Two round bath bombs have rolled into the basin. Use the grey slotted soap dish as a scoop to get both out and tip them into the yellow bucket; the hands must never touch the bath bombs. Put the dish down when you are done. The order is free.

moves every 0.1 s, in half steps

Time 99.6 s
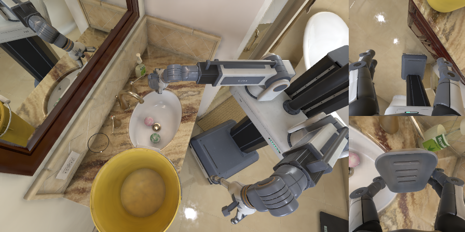C565 R492691388465584542498454589075t500454645i512545647m488548647e538640366 L557660244488599495457500590126t500575645i512426647m488426647e585608257

R481512443492520535500
R475512438491520534500
R467506428489520533500
R461500419489518533500
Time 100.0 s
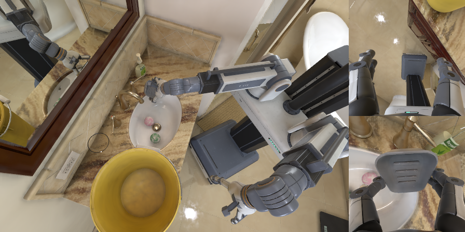C565 R486693374452577543521462590075t500454645i512545647m488548647e540646356 L557660244488599495457500590126t500575645i512426647m488426647e585608257

R453486412489516529500
R448476409489514526500
R448470416485512524500
R456472430479510522500
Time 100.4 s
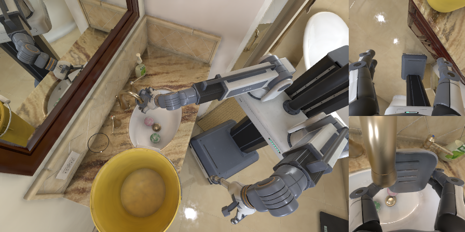C565 R475689357443571541535475590075t500454645i512545647m488548647e534646342 L557660243488599495457500590126t500575645i512426647m488426647e585608257

R471480459473508521500
R488496478470504522500
R501524468474498515500
R507548443481494507500
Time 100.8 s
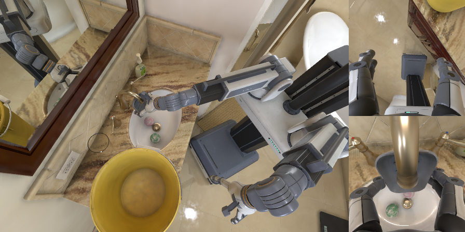C565 R472691349436571529538496592075t500454645i512545647m488548647e535646341 L557660244488599495457500590126t500575645i512426647m488426647e585608257

R508566423487492502500
R507574420492490497500
R502576424495484490500
R496572430496478483500
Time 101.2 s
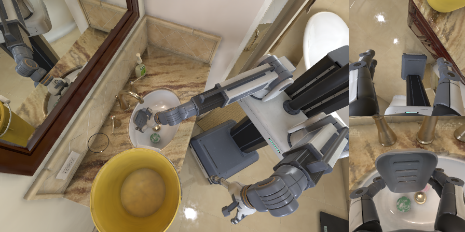C565 R473706333437575520530500595075t500454645i512545647m488548647e535657332 L557660243488599495457500590126t500575645i512426647m488426647e585608257

R491558450495474478500
R489544472493470477500
R489528495494472480500
R492518505495476485500
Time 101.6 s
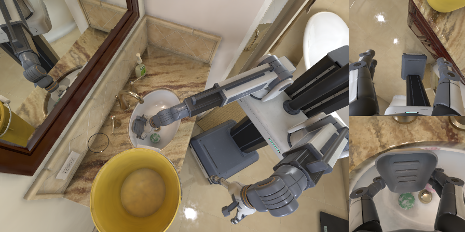C565 R470715328445584507512500599075t500454645i512545647m488548647e528661333 L557660244488599495457500590126t500575645i512426647m488426647e585608257

R497506505498486492500
hold
R502496501498498499500
hold
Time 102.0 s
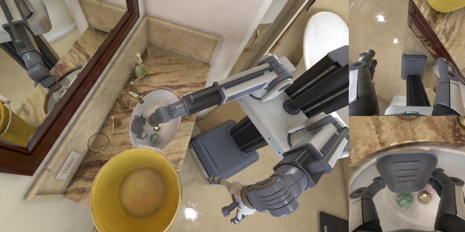C565 R470716328448585503507501600075t500454645i512545647m488548647e526661335 L557660243488599495457500590126t500575645i512426647m488426647e585608257

R502496501500500500500
hold
R503500499
R506524494503502502500
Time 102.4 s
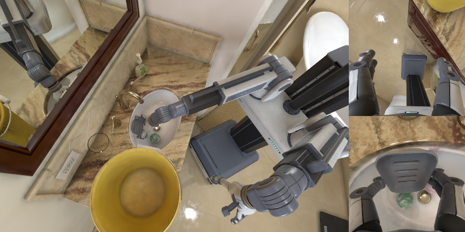C565 R470717328448585504507500600075t500454645i512545647m488548647e526661335 L557660244488599495457500590126t500575645i512426647m488426647e585608257

R508550491507504504500
R507566493507508504500
R504564500505512503500
R512554503506516501500
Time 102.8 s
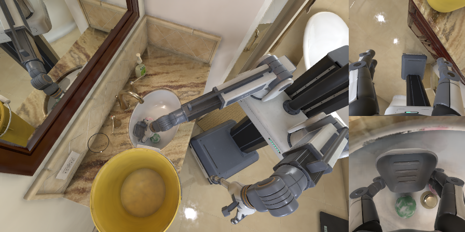C565 R471730327446584511514496599075t500454645i512545647m488548647e527672331 L557660244488599495457500590126t500575645i512426647m488426647e585608257

R523540505507520500500
R536518503507524500500
R545500504506526499500t500525498i500475496
R550492507504528498500
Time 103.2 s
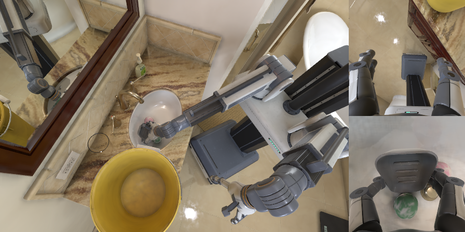C565 R478734328449583523530492595076t500453645i512545647m488548647e530677326 L557660243488599495457500590126t500575645i512426647m488426647e585608257

R552494511499528497500
R551498513498530496500
R550500514495530497500
R548500513493532496500
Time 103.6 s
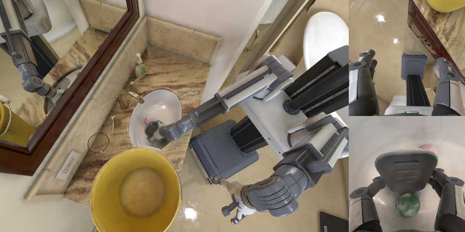C565 R488734331456585531548493587076t500453645i512544647m488548647e535676324 L557660243488599495457500590126t500575645i512426647m488426647e585608257

R549500512489532495500
R549500504486530492500
R547500496485526486500
R540498485483520478500
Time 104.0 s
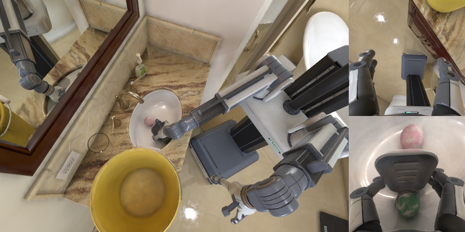C565 R497735332469590530564497576076t500453645i512544646m488548647e538674325 L557660244488599495457500590126t500575645i512426647m488426647e585608257

R532496475480512471500
R522488471477504469500
R512480477475498468500
R503472483475494468500
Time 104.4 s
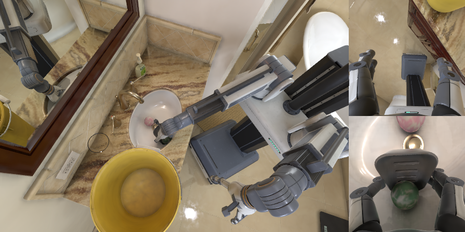C565 R502734326490598516565494576076t500453645i512544646m488547647e532670327 L557660243488599495457500590126t500575645i512426647m488426647e585608257

R497464486475492468500
R493458489474494470500
R491454492472496473500
R493456496474498477500
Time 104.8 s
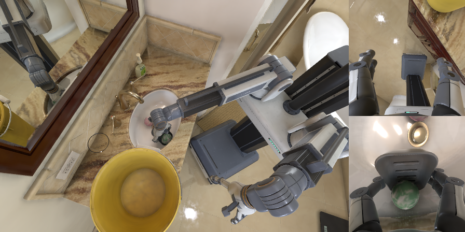C565 R501726324509600498561496579076t500453645i512544646m488547647e520663332 L557660243488599495457500590126t500575645i512426647m488426647e585608257

R496462500480502483500
R497476501490502489500
hold
R503496499498500499500
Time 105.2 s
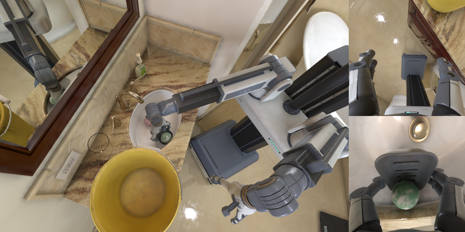C565 R500723323515598492561497579076t500453645i512544646m488547647e515660336 L557660243488599495457500590126t500575645i512426647m488426647e585608257

hold
R502496501
hold
R497482501
R493464500
